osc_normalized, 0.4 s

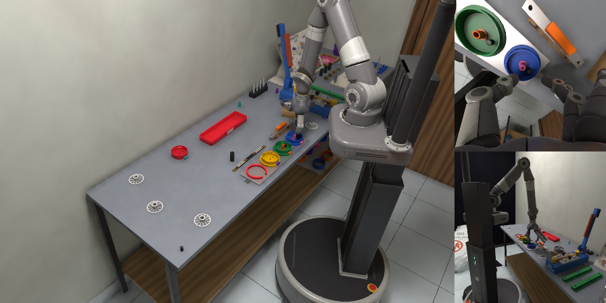R 276 -291 894, 0 -6 -100, 13 -99 6, 45, tips 0 -35 176, 30 125 157, 0 33 178, -30 125 156. Base. Camera 355 1282 1949, 14 -77 -62, -98 -18 0

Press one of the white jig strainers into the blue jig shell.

[-0.170, -0.312, -0.003, 0.002, -0.062, -0.733, 0.42, 0.000, 0.000, 0.000, 0.000, 0.000, 0.000, 0.000, 0.000, 0.000, 0.000, 0.000, 0.000, 0.000, 0.000, 0.000]
